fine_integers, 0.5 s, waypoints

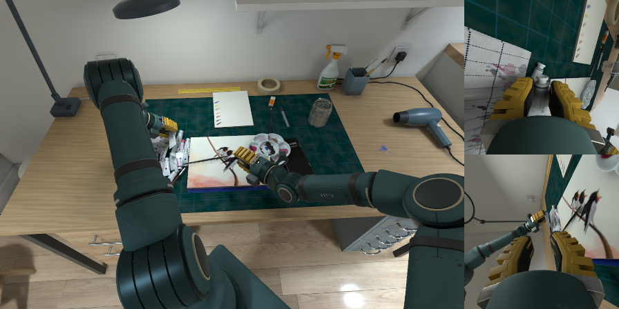R 433 341 138, 2 99 -17, 16 -17 -97, 29. L 390 673 63, 61 -23 -76, 56 -55 62, 22. Camera 66 50 762, 45 41 -79, 67 -74 0
43326,34136,13810,-17390,-1213,-1357,2900,39046,67349,6286,23023,10979,6585,2167

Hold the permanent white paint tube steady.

43370,38181,13093,-17390,-1211,-1356,2725,44243,54236,11299,27343,4722,5445,892
